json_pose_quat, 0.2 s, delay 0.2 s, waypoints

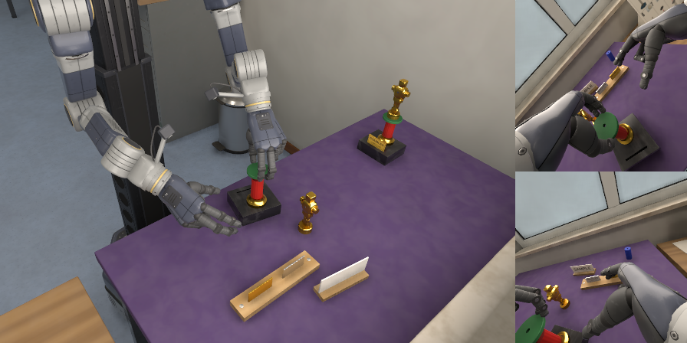R 470 -147 140, 35 74 -57, 91 -42 0, 96, tips 15 -12 123, 23 105 124, 6 106 125, -10 40 66, -21 39 60. L 442 -2 153, 0 0 -100, -89 45 0, 50, tips 16 -13 125, 24 -78 126, 6 -79 125, -10 -43 56, -22 -42 51. Base. Camera 910 -579 774, -48 59 -65, 75 66 5
{"right": {"position": [0.470, -0.147, 0.140], "rotation": [0.248, -0.748, -0.477, -0.390], "gripper": 0.096, "thumb": [0.015, -0.012, 0.123], "index": [0.023, 0.105, 0.124], "middle": [0.006, 0.106, 0.125], "ring": [-0.010, 0.040, 0.066], "little": [-0.021, 0.039, 0.060]}, "left": {"position": [0.442, -0.002, 0.153], "rotation": [0.002, -0.524, 0.851, 0.000], "gripper": 0.050, "thumb": [0.016, -0.013, 0.125], "index": [0.024, -0.078, 0.126], "middle": [0.006, -0.079, 0.125], "ring": [-0.010, -0.043, 0.056], "little": [-0.022, -0.042, 0.051]}, "base": [0.000, 0.000, 0.000]}

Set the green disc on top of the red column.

{"right": {"rotation": [0.248, -0.747, -0.479, -0.389], "index": [0.023, 0.105, 0.125], "little": [-0.022, 0.040, 0.059]}, "left": {"position": [0.439, -0.002, 0.149], "rotation": [-0.002, -0.521, 0.854, 0.008], "gripper": 0.036, "thumb": [0.017, -0.028, 0.123], "index": [0.023, -0.071, 0.125], "middle": [0.006, -0.072, 0.124], "ring": [-0.010, -0.042, 0.056], "little": [-0.021, -0.041, 0.051]}}
